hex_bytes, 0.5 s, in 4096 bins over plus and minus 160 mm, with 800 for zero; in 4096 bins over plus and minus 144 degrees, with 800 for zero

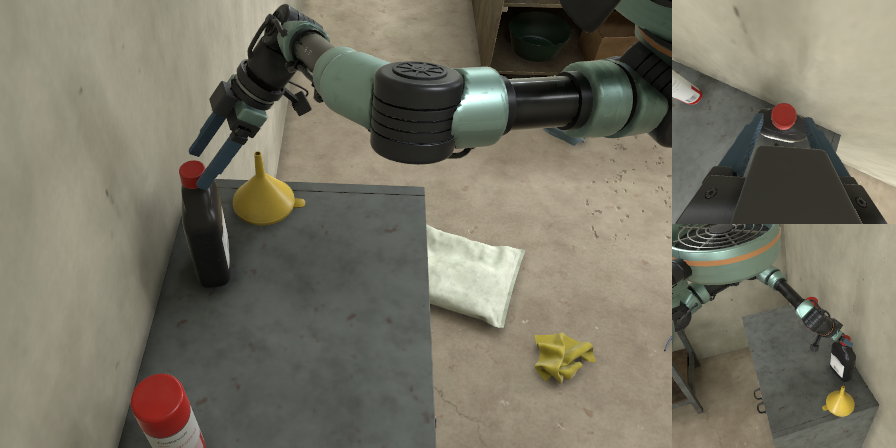R -200 678 689, -59 79 -18, -29 0 96, 60. Camera 910, 0 76 65, 100 0 0

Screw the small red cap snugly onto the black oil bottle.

8468003858008008003E7
